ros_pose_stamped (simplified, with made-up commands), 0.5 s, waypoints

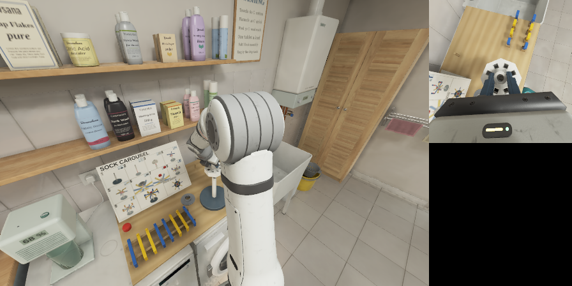R 564 -122 1159, 31 -43 -85, -81 -59 1, 26. Base. Camera 6 115 1658, 78 -34 -52, -40 -92 0
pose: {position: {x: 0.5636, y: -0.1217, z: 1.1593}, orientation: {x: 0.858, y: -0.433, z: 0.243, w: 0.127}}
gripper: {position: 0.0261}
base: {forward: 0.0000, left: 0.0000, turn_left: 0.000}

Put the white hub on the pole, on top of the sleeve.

pose: {position: {x: 0.5634, y: -0.1219, z: 1.1505}, orientation: {x: 0.858, y: -0.433, z: 0.243, w: 0.127}}
gripper: {position: 0.0000}
